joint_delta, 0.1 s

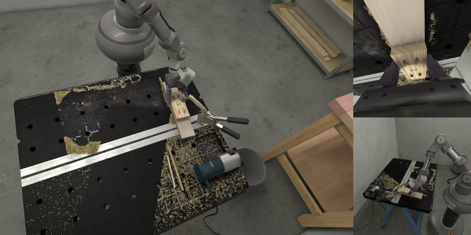R joints 68 51 47 126 64 -40 -65, 437 -257 43, 32 -34 -88, 72 69 0, 63. Torso joints 105. Camera 554 -780 823, -8 48 -87, 89 43 16

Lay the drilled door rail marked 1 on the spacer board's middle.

R497510494495489498505531
